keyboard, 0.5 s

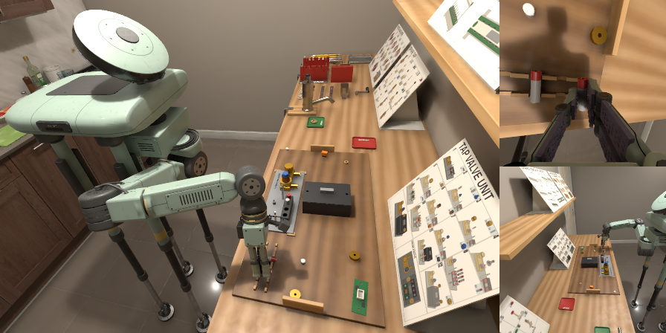R -49 657 422, 1 94 -33, -11 -33 -94, 13. Base. Camera 727, -7 60 80, 99 12 0

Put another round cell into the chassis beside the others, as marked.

> d16 r23 w46 i3 q34 l10 x4
